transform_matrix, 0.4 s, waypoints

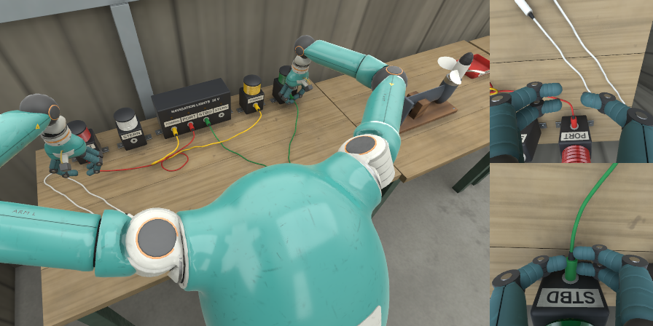R 572 -383 850, 4 2 -100, -10 100 1, 7, tips 0 -13 129, 12 10 130, -12 12 130. L 456 377 931, 1 0 -100, 12 99 0, 22, tips 0 20 130, 12 -19 130, -12 -19 131. Base. Camera -175 189 1614, 55 -28 -79, -42 -91 2
right matrix: -0.995 -0.095 0.043 0.572 -0.094 0.995 0.017 -0.383 -0.045 0.013 -0.999 0.850; gripper: 0.007; thumb: 0.000 -0.013 0.129; index: 0.012 0.010 0.130; middle: -0.012 0.012 0.130
left matrix: -0.993 0.117 0.008 0.456 0.117 0.993 -0.002 0.377 -0.008 -0.001 -1.000 0.931; gripper: 0.022; thumb: 0.000 0.020 0.130; index: 0.012 -0.019 0.130; middle: -0.012 -0.019 0.131
base: 0.000 0.000 0.000

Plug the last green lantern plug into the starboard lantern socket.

right matrix: -0.994 -0.095 0.051 0.585 -0.095 0.995 0.018 -0.383 -0.053 0.013 -0.999 0.851; gripper: 0.000; thumb: 0.000 -0.004 0.123; index: 0.012 0.002 0.126; middle: -0.012 0.002 0.125
left matrix: -0.993 0.117 0.006 0.458 0.117 0.993 -0.002 0.377 -0.006 -0.001 -1.000 0.930; middle: -0.012 -0.019 0.130
